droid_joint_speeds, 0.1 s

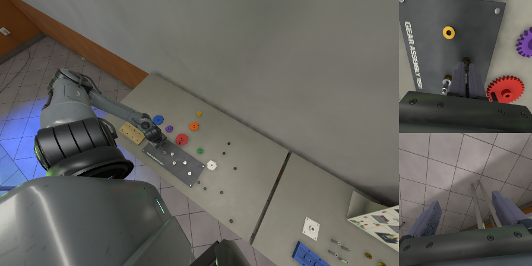R joints -37 91 -57 119 5 -28 88, 20 -440 95, 0 0 -100, 0 100 0, 94. L joints -23 74 -42 111 -27 -34 19, 137 402 51, 0 0 -100, 97 26 0, 9. Torso joints 621. Base. Head 54 69. Camera 193 45 928, 21 29 -93, 81 -59 0

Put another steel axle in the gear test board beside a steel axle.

[0.00, 0.00, 0.00, 0.00, 0.00, 0.00, 0.00, 0.00, 0.02, -0.05, -0.01, -0.05, 0.00, 0.00, -0.04, 1.00, 0.000, 0.000, 0.000, 0.00, 0.00, 0.00]
